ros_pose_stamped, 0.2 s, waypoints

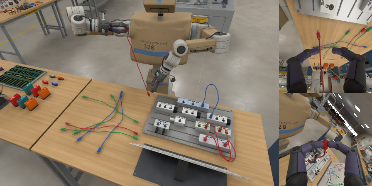R 362 -128 528, -34 92 -20, 68 38 62, 6, tips 0 -12 129, 0 11 130. L 386 -7 174, 2 -46 -89, 100 4 0, 31, tips 0 24 130, 0 -23 131. Base. Camera 1177 97 871, -72 -16 -68, -19 98 -4
right_pose: {position: {x: 0.3623, y: -0.1284, z: 0.5283}, orientation: {x: -0.202, y: -0.747, z: -0.517, w: 0.367}}
right_gripper: {position: 0.0064}
right_thumb: {thumb_x: 0.0000, thumb_y: -0.0123, thumb_z: 0.1290}
right_index: {index_x: 0.0000, index_y: 0.0107, index_z: 0.1299}
left_pose: {position: {x: 0.3863, y: -0.0066, z: 0.1739}, orientation: {x: 0.672, y: 0.701, z: -0.165, w: 0.171}}
left_gripper: {position: 0.0309}
left_thumb: {thumb_x: 0.0000, thumb_y: 0.0241, thumb_z: 0.1300}
left_index: {index_x: 0.0000, index_y: -0.0235, index_z: 0.1308}
base: {forward: 0.0000, left: 0.0000, turn_left: 0.000}

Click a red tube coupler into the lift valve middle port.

right_pose: {position: {x: 0.3564, y: -0.0925, z: 0.5282}, orientation: {x: -0.170, y: -0.753, z: -0.505, w: 0.386}}
right_gripper: {position: 0.0000}
right_thumb: {thumb_x: 0.0000, thumb_y: 0.0019, thumb_z: 0.1199}
right_index: {index_x: 0.0000, index_y: -0.0124, index_z: 0.1128}
left_pose: {position: {x: 0.3864, y: -0.0067, z: 0.1740}, orientation: {x: 0.670, y: 0.703, z: -0.166, w: 0.173}}
left_gripper: {position: 0.0314}
left_thumb: {thumb_x: 0.0000, thumb_y: 0.0245, thumb_z: 0.1307}
left_index: {index_x: 0.0000, index_y: -0.0238, index_z: 0.1311}
base: {forward: 0.0001, left: 0.0000, turn_left: 0.000}
